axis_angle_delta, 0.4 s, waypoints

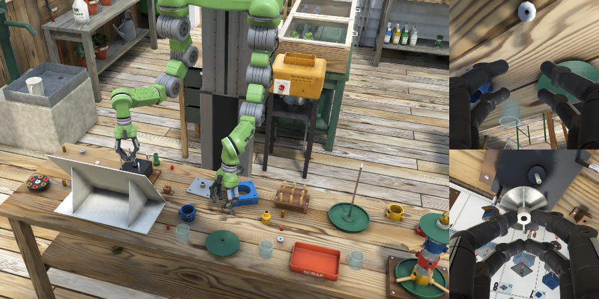R 477 -273 159, 17 9 -98, -46 89 0, 10, tips 18 -13 146, 18 14 146, -18 6 143, -18 -6 143. L 573 171 100, 17 -10 -98, 51 86 0, 35, tips 18 25 146, 18 -25 146, -18 -25 146, -18 25 146. Base. Camera 1809 522 1270, -78 -22 -58, -28 96 1

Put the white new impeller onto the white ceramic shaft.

right position: 0.4 0.5 -1.4; rotation: 0.55 -0.84 0.01 0.5; gripper: 0.0; thumb: 0.0 1.4 -0.6; index: 0.0 -2.0 -0.8; middle: 0.0 -1.0 -0.5; ring: 0.0 1.0 -0.5
left position: 0.0 0.0 0.0; gripper: 3.5; thumb: 0.0 0.0 0.0; index: 0.0 0.0 0.0; middle: 0.0 0.0 0.0; ring: 0.0 0.0 0.0
base: 0.0 0.0 0.0
